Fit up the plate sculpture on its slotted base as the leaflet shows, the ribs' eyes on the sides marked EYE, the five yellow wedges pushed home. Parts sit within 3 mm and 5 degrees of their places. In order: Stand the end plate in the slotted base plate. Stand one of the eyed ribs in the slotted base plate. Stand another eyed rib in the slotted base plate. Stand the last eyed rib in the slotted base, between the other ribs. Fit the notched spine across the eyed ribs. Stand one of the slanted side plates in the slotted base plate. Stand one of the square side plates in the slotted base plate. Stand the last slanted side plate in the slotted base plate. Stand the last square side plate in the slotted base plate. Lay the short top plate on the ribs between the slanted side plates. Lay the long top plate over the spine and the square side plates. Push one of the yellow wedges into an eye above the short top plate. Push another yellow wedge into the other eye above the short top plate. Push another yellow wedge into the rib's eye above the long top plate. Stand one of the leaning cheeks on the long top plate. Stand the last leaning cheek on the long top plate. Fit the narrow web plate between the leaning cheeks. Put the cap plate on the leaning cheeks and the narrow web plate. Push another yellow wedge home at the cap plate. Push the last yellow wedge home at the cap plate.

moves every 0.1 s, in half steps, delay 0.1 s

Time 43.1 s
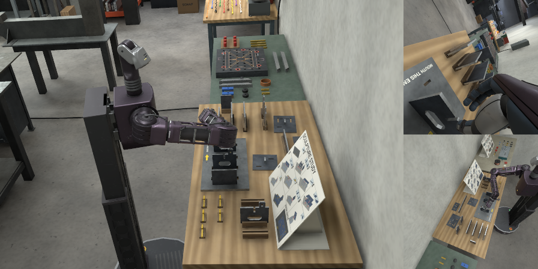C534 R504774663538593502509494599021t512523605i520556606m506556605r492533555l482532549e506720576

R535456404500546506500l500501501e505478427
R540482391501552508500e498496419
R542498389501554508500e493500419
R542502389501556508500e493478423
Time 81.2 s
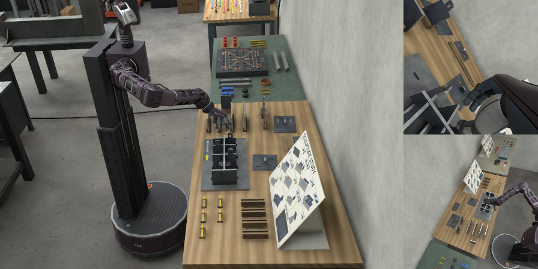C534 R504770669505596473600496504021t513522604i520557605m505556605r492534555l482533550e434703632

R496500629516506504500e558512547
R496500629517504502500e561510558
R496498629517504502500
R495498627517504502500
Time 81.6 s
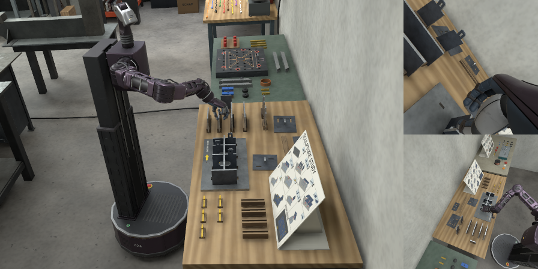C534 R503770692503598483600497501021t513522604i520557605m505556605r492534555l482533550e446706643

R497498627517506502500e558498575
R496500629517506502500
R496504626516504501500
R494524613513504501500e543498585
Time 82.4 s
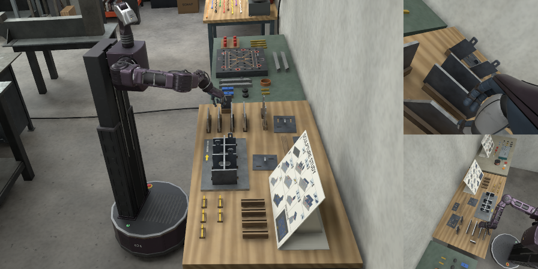C534 R502781731500600500600500495021t513522604i520557605m505556605r492534555l482533550e461712670

hold
hold
hold
R500514500
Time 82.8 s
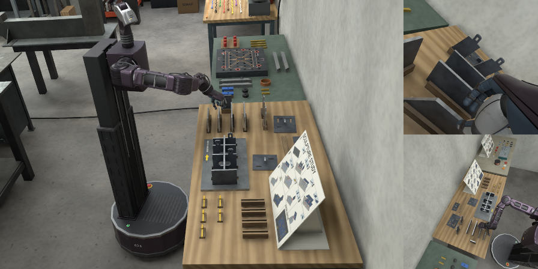C534 R502782731500600500600500495021t513522604i520557605m505556605r492534555l482533550e461713670

R499528499
R499534499e500516506
R499530501
R499518501
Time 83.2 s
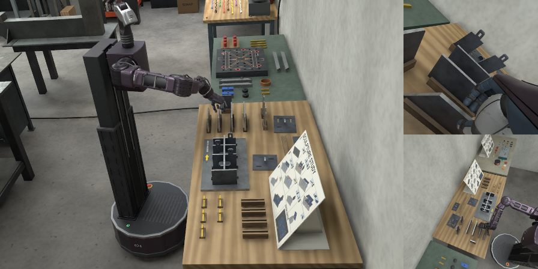C534 R502788730500600500600500495021t513522604i520557605m505556605r492534555l482533550e461716671

R499508501
hold
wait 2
Rt500505500i500495500m500495500
R499500501
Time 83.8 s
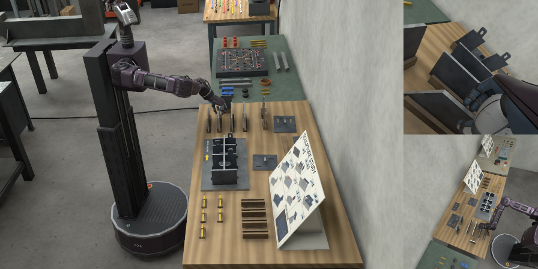C534 R502789730500600500600500495019t513523604i520556606m505555605r492534555l482533550e461717671

Rt500505500i500494500m500495500
Rt500505500i500494500m500495500
Rt500504500i500494500m500495500
Rt500505500i500494500m500495500
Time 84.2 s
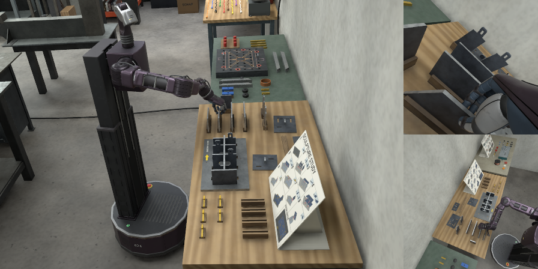C534 R502789730500600500600500495007t513529605i520549606m505549605r492534555l482533550e461717671

Rt500505500i500494500m500495500
Rt500501499i500498499m500499499
Rt502519492i497491495m499492495r500500499l500500499
Rt505534480i495483490m499485490r500500497l500500498
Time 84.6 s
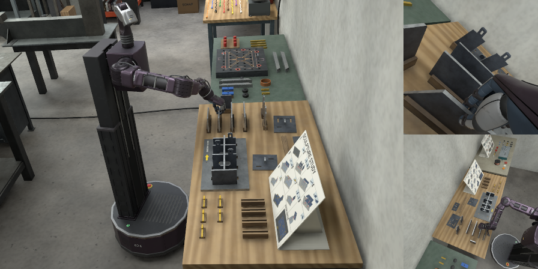C534 R502789730500600500600500495003t513529605i520545606m505546605r492534555l482533550e461717671

Rt507543470i494477486m498480487
Rt507541471l501500498
Rr500500498l501500498
Rm498480487l501499498
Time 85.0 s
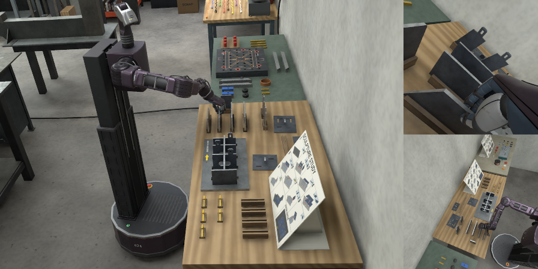C534 R502789730500600500600500495000t513533604i520545606m506545605r492534552l483533547e461717671

hold
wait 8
R497480503
R497458503
R500430503
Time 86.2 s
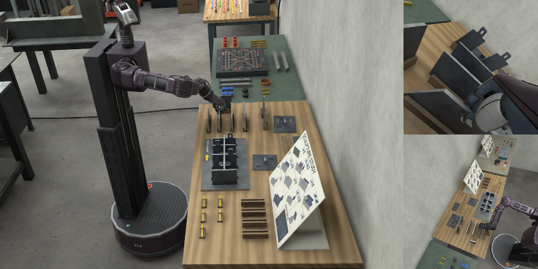C534 R502786730500600500600500495000t513533604i520545606m505545605r492534551l483532546e461716671

R499408501e501442490
R499388501
R500380494e494404489
R508384469e482398475
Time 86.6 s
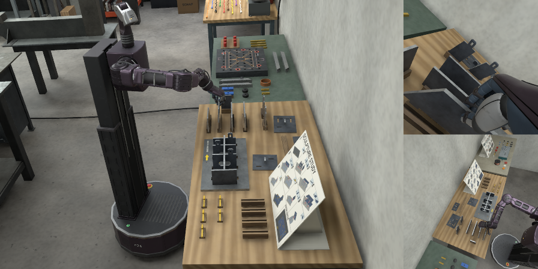C534 R503769730500600500600500495000t513533604i520545606m505545605r492534551l483532546e461702668

R518396440501502499500e468414450
R529424412e459450430
R536452390503500497500e453476422
R538476382503498497500e450506416
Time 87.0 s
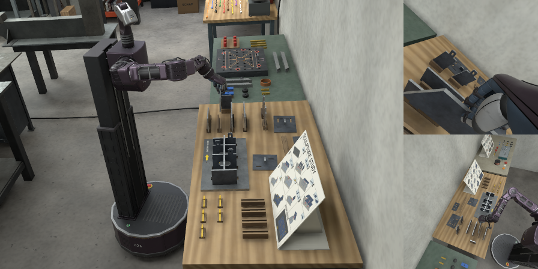C534 R508751714501600501600499495000t513533604i520545606m505545605r492534551l483532546e453690656

R538488379503500497500e450520422
R537496380503500497500e453516436
R540496380501500496500e455512446
R540500383501500496500e464516457
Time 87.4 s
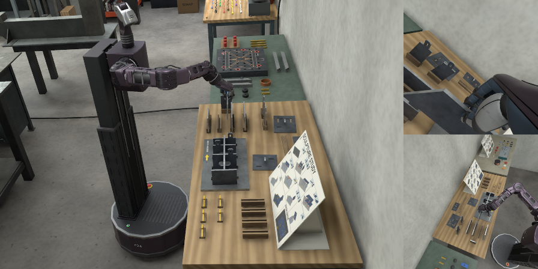C534 R516750689503600503600497495000t513533604i520545606m505545605r492534551l483532546e444693642

R538510385501500496500e468520464
R534534395501500496500e480532475
R529562409501500496500e490544485
R518588440e501552496
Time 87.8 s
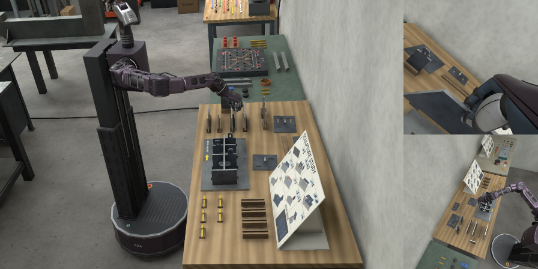C534 R524758667505600505600495495000t513533604i520545606m505545605r492534551l483532546e439700637

R509602470e510554504
R501600496e512556511
R497586506e509552511
R497564506e510538512
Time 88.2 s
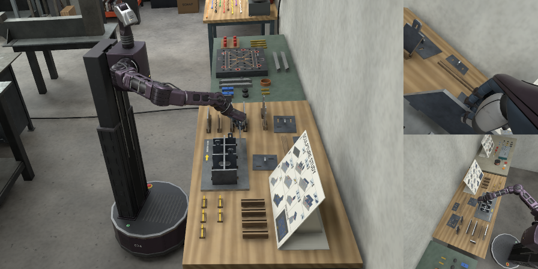C534 R526776662506600505600494495000t513533604i520545606m505545605r492534551l483532546e441711638

R496546504
R497522503
hold
hold
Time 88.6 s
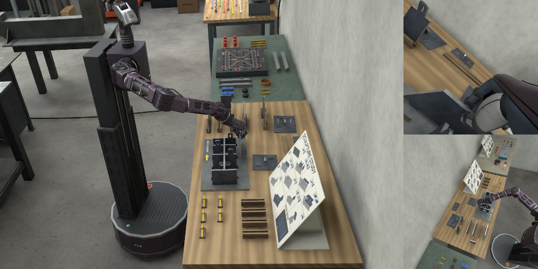C534 R525785662506600504600494495000t513533604i520545606m505545605r492534551l483532546e442714640

R496494504
hold
hold
hold
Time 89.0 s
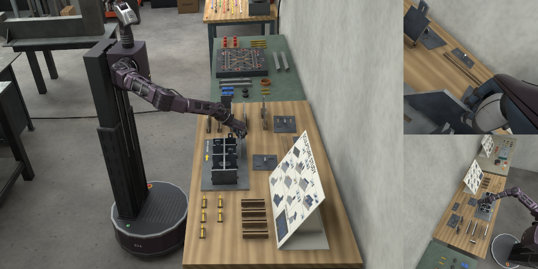C534 R525785662506600504600494495000t513533604i520545606m505545605r492534551l483532546e442715639

hold
R494496503
R490498504
R487500505
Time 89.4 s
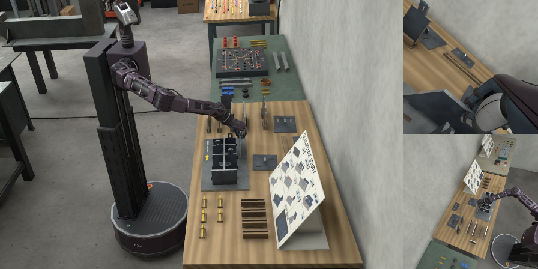C534 R525785662506600504600494495000t513533604i520545606m505545605r492534551l483532546e442715639

R487498502
R487498502497500500500
R487498502
R489498503
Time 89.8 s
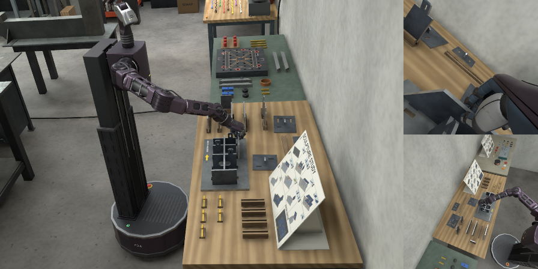C534 R523786662506600503600494495000t513533604i520545606m505545605r492534551l483532546e440715638

R489500503
R492502503499500499500
R494504503
R496504504
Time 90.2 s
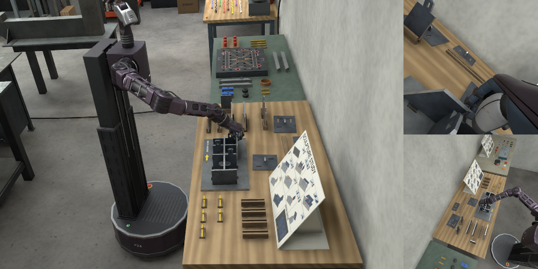C534 R521788662506600503600494495000t513533604i520545606m505545605r492534551l483532546e439716637

R497506506
R497506506
R497506506
R497504503
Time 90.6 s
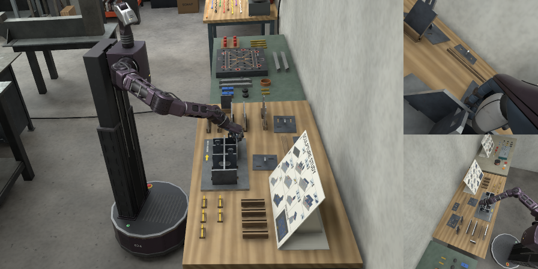C534 R521790663506600503600494495000t513533604i520545606m505545605r492534551l483532546e440718638

R497504503
R497504503
hold
hold
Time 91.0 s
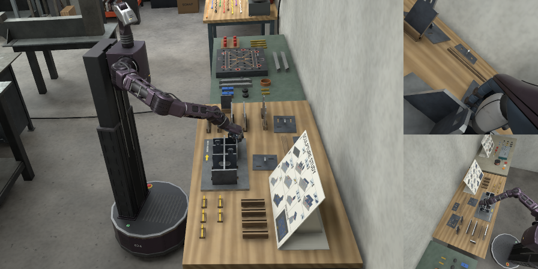C534 R521790663507600503600493495000t513533604i520545606m505545605r492534551l483532546e440718638

R497506503t503523489i497488494m499489494
R497504503t500499500i500499500m500499500
Rt500498500i500502500m500502500
R497504503t500497500i500504500m500504500
Rt500492500i500511500m500510500r500500501l500500501
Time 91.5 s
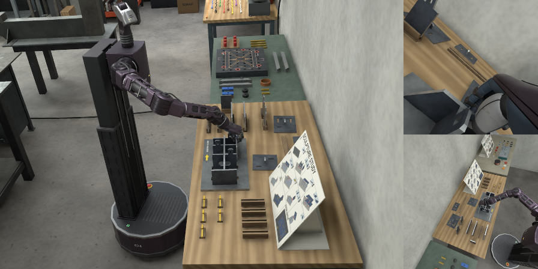C534 R521791663507600503600494495005t513530604i520548606m505548605r492534551l483532546e440719638

R497496503t500490500i500511499m500510500r500500502
R496474502t500494500i500506499m500506500l499501503
R497450506r499500502
R498436526499500501500i500499500e504456496
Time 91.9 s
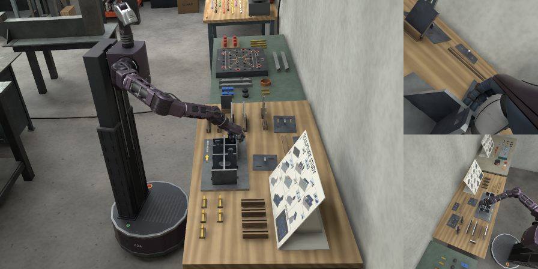C534 R521788663507600503600494495022t513522604i520557605m505557605r492534553l482532548e439716637

R498434551r500500502l500500501
R499454588499500504500r500500502l500500501
R499478617
R499496634499500504500t505501501
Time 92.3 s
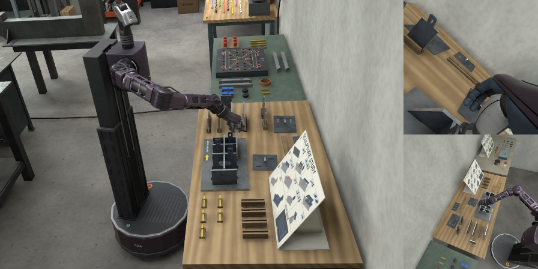C534 R521778674505600502600495495022t510522604i520556605m505557605r492534555l482533549e444711641

R499500634e554504565
R499500632497500503500t500501500
R496500632497500503500
R497500633499500504500
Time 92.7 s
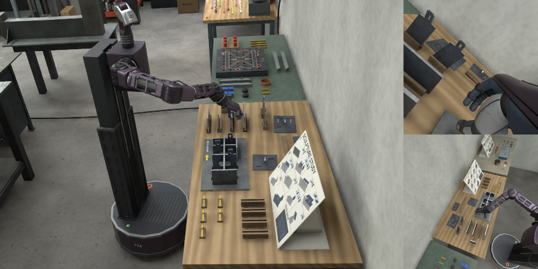C534 R521778704502600500600498495021t513523604i520556605m505557605r492534555l482533550e455713656

R496500632e545510595
R497500625500500503500e536504593
R497504610
R498520575499500501500
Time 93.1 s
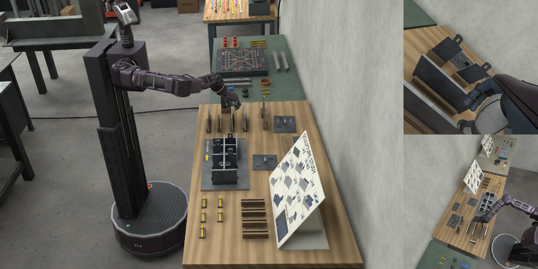C534 R520778729500600500600500495021t513523604i520556605m505557605r492534555l482533550e462715674

R498534537
R499528513
hold
R497502500
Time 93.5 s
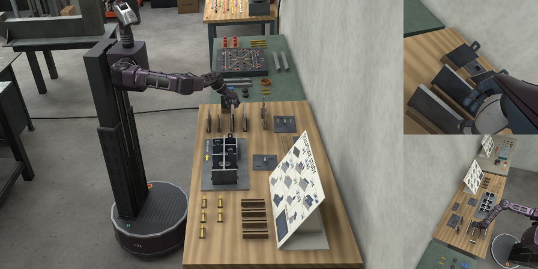C534 R520783733499600500600501495021t513523604i520556605m505557605r492534555l482533550e463718679

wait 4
R500498500
hold
hold
hold
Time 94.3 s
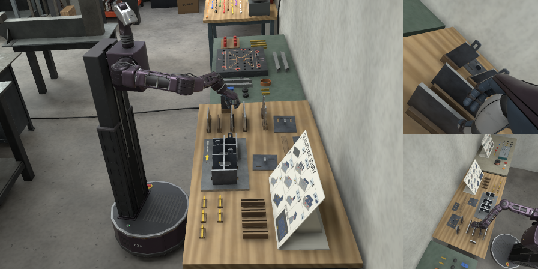C534 R520783733500600500600500495021t513523604i520556605m505557605r492534555l482533550e463718679

R497512500
R496524499
R496530499
R497526500
R499514501
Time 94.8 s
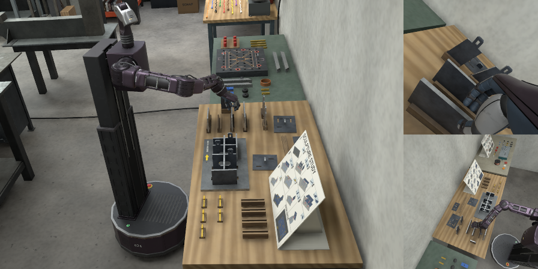C534 R520788733499600500600501495021t513523604i520556605m505557605r492534555l482533550e462722679

R497504503
R497500503
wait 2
R499500501t500504500i500496500m500496500
R499502501
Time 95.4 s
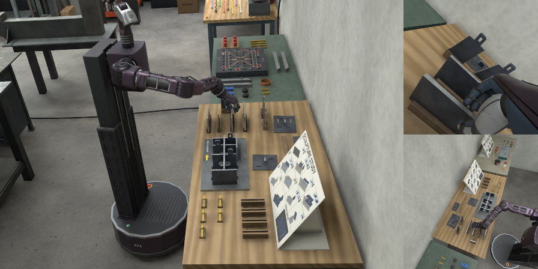C534 R520789733500600500600500495019t513524604i520555605m505556605r492534555l482533550e462722679

Ri500496500m500496500
Rt500503500i500496500m500496500
Rt500503500i500496500m500496500
Rt500503500i500496500m500496500
